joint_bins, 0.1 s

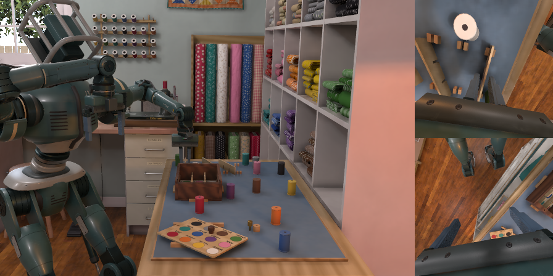R joints 114 24 -85 108 -65 96 -93, 350 -39 267, 0 0 -100, 0 100 0, 110. L joints 87 122 -103 130 -99 77 -40, 193 479 41, 0 0 -100, -74 -67 0, 20. Torso joints 320. Base. Camera 1464 -849 560, -64 74 -22, 75 66 1

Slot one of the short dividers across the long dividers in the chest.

128 128 128 128 128 128 128 255 127 128 127 128 127 126 128 47 128 128 128 128
